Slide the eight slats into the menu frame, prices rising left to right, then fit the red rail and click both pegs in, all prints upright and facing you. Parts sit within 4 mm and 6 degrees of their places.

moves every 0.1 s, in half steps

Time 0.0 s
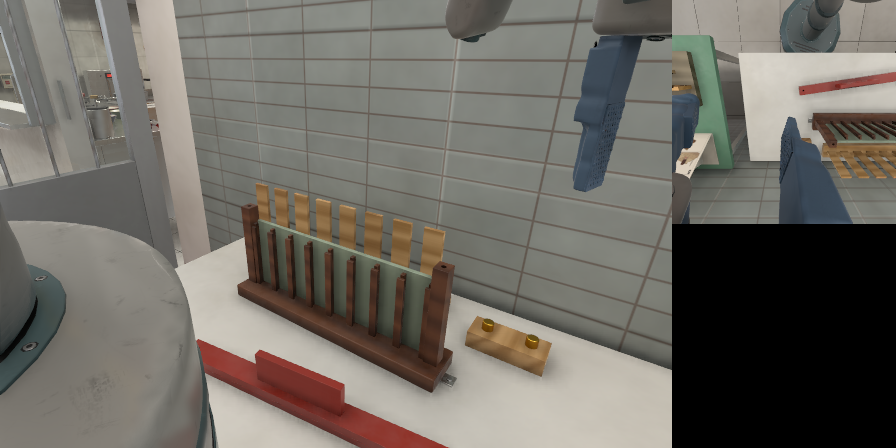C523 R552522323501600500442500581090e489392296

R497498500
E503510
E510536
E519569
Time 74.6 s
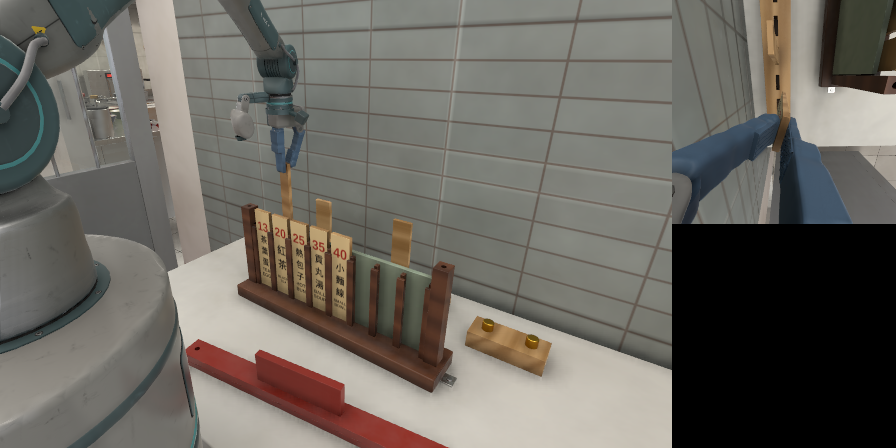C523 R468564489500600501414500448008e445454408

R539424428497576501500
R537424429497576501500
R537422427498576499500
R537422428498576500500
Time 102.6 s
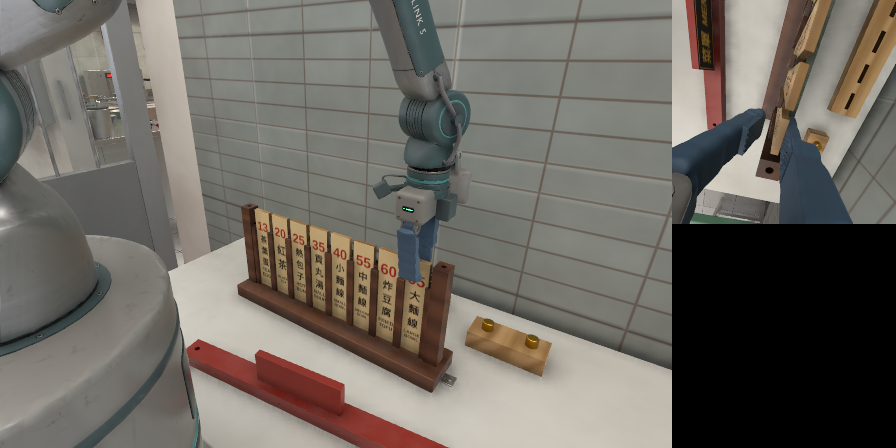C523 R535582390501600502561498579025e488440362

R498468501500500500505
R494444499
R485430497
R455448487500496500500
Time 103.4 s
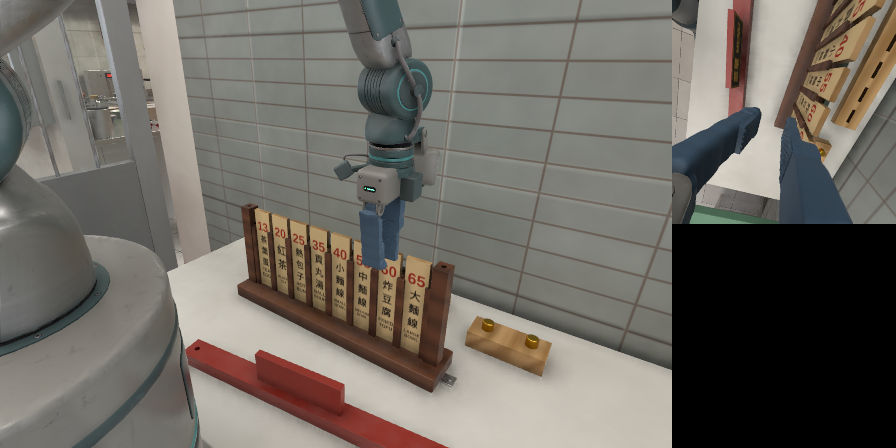C523 R518574384501600502557498582030e476428358

R416556458498494501500
R416556458500492500500
R415558458500492500500
R417562458498494501500
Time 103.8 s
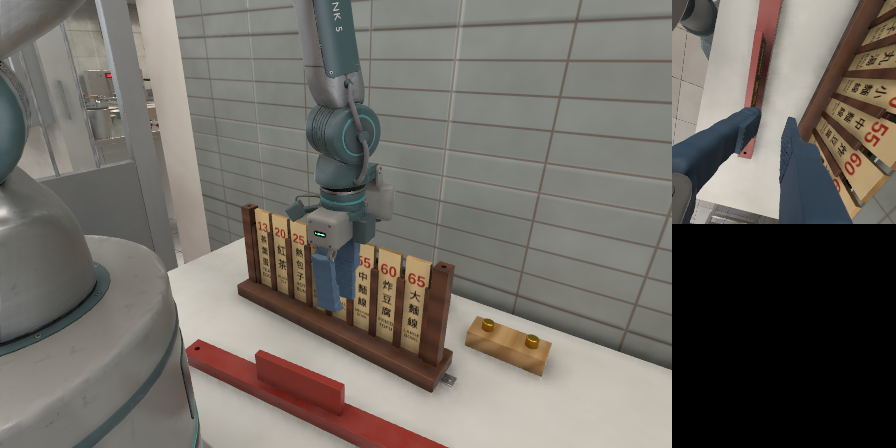C523 R500587375501600501552498585030e479431361

R424566460498494501500
R437568468500494500500
R451564475
R469548486501498502500
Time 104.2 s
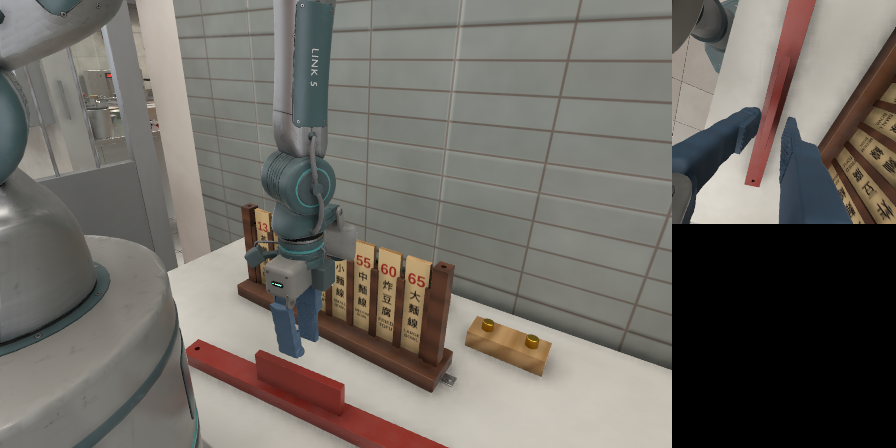C523 R487601369501600501549499587030e487442368

R486530492
R495514496
R497506499
hold
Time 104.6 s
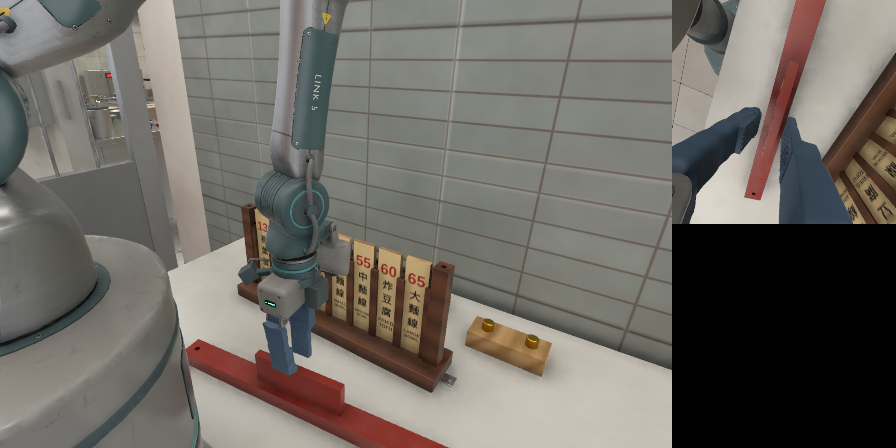C523 R486606368500600501549499587030e490447370

hold
R499498498
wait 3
R501506497
R501516497499500498500
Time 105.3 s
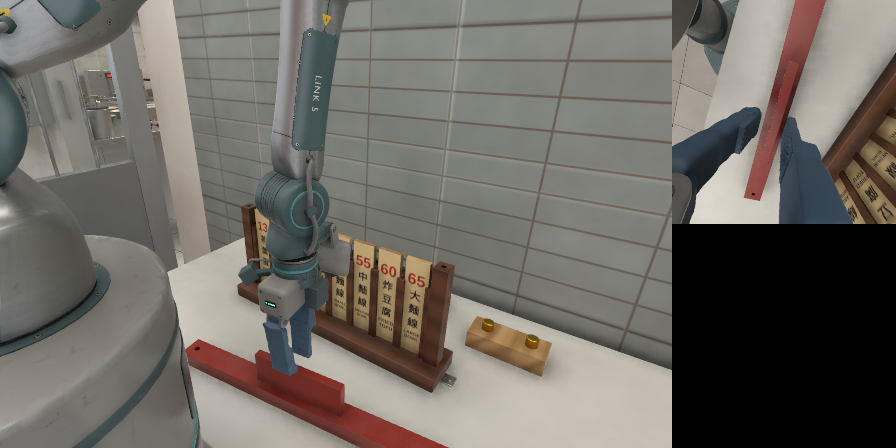C523 R486606368501600501549499587030e490448370

R501532497
R499544498
R499548498
R496546497
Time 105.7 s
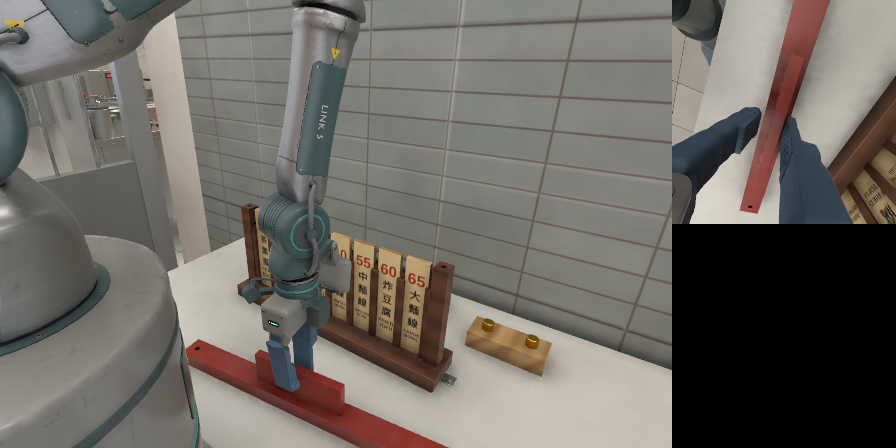C523 R486615368501600501549499587030e495457374

R494534494
R496522493500500500470
R497508495
R496502497
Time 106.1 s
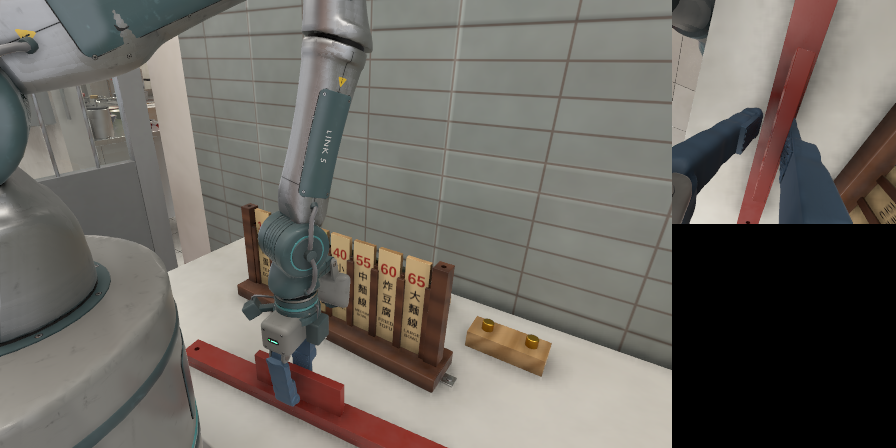C523 R486621367501600501549499587020e498463375

hold
hold
hold
R499496498
R500484500
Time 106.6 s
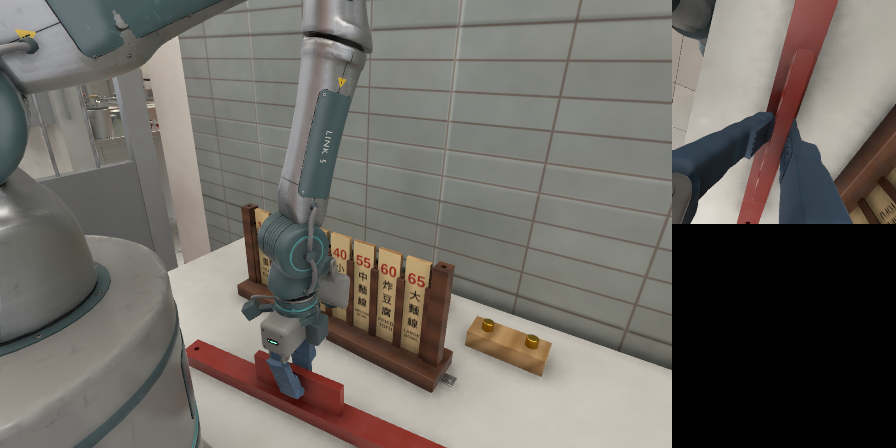C523 R486620367501600501549499587013e498463375

R498468501
R498438505
R502412512
R504394519
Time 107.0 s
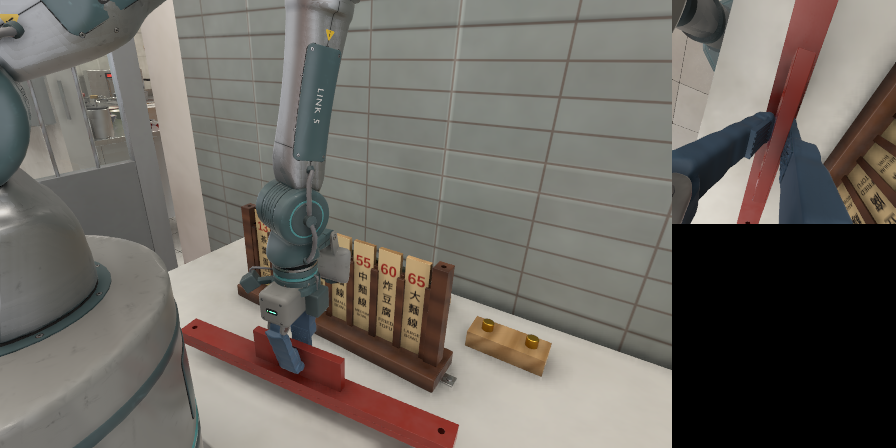C523 R486607369501600501549499587013e492451372

R506388524
R507386528
R508386530
R508388530500498500500
